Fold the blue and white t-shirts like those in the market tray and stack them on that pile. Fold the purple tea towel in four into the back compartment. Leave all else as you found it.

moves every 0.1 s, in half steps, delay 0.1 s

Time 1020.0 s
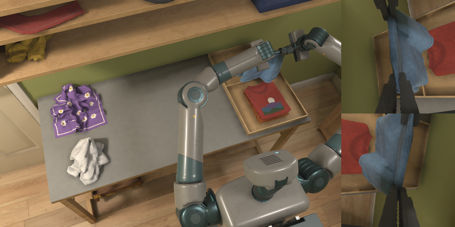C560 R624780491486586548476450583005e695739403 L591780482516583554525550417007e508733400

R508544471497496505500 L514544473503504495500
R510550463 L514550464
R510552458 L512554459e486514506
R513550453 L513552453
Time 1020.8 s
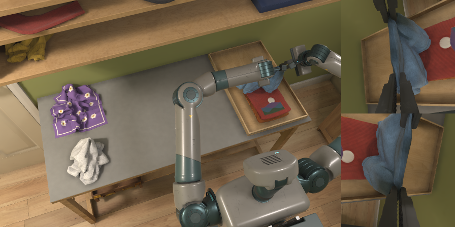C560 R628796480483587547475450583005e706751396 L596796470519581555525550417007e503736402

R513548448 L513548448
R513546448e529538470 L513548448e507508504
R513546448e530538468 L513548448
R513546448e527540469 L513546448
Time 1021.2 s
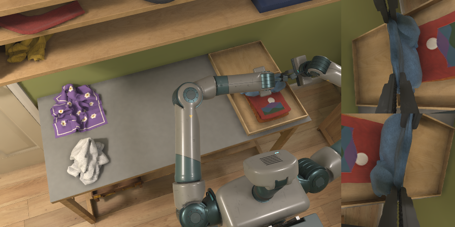C560 R630804472483587547475450583005e711758391 L598804463519581555525550417007e504738403

R514546447e527546469 L514546447
R516546447 L513546448
R516546447 L513548448
R515546449 L515546449
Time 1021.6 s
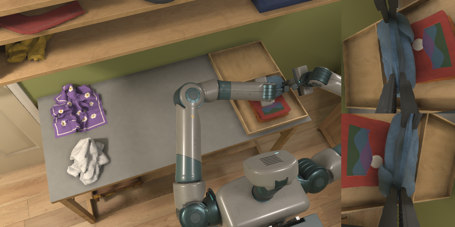C560 R632812464483587547475450583005e715765386 L600812455519581555525550417007e506739403

R514546447498500499500 L514546447498500499500
R514544447496500498500 L514544447
R514544447 L514544447496500498500
R514544447496500498500 L514544447
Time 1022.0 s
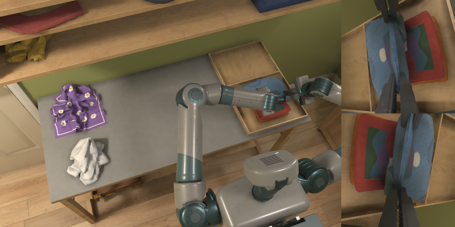C560 R635819455483587546475451583005e718772380 L603820446520582554525549417007e508742404

R516542447496500500500 L514544447496500500500e524518506
R512534455 L512536455e521514504
R509526464 L509528464e519510503
R505516478498500499500 L505516478
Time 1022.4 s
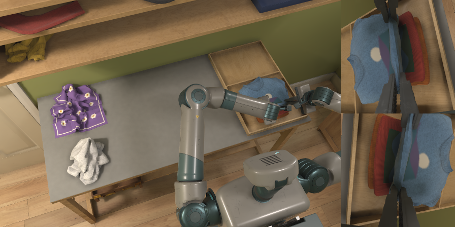C560 R637826448483588545475452584005e721779375 L605827439520583553525547416007e511744405

hold
R500500496498500499500
R499498497
hold
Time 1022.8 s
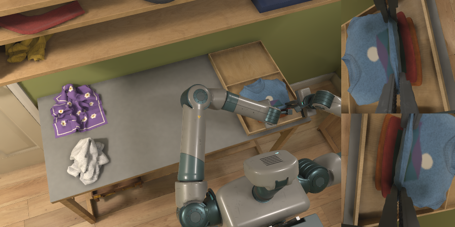C560 R638828446483588544475453585005e721779374 L606828437520583552525547416007e512745405

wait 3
R496488507 L496488507
R491476518502500501500 L493476519
R485458537 L488458536503502499500
R480444551504500500500 L484444553504502500500
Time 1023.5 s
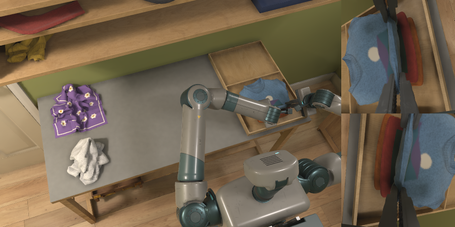C560 R637826448483588544475453585005e720777376 L605826439520583552525547416007e510744405

R477434562506500501500 L481432562
R475430566 L479428566506500501500
R475430566506500501500 L478428565
R477430567 L478428565e484478492
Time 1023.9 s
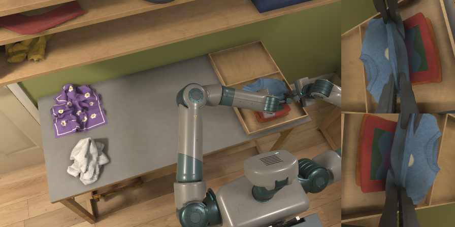C560 R634816458483587545475452584005e716768384 L602816449520582554525549416007e506740404

R477430567 L477428567e487480491
R476428569 L476428569503500499500e488482492
R477426567502500501500 L477428567
R478424563e462442539 L478426563
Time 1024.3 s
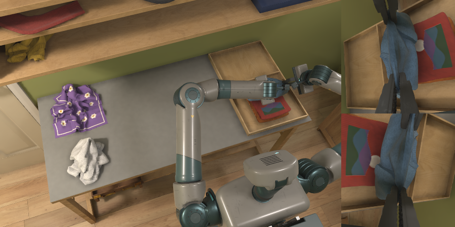C560 R630805469483587546475450583005e710759392 L599805460520582554525550417007e504737402

R478420556e461442536 L477418558
R474412550e457438534 L476412551
R469404542e453436534 L469404542
R461398536 L461400536
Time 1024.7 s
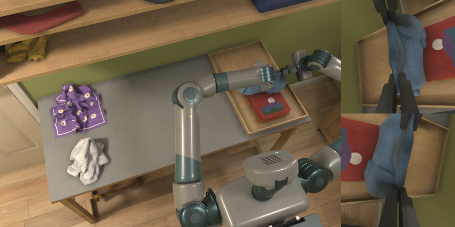C560 R627793479482587546475450583005e704749397 L596793470520581555525550417007e503734401

R453404530 L453408530
R448420522 L448420522
R443448513502500501500 L443448513
R438472506504500500500 L438472506504500502500
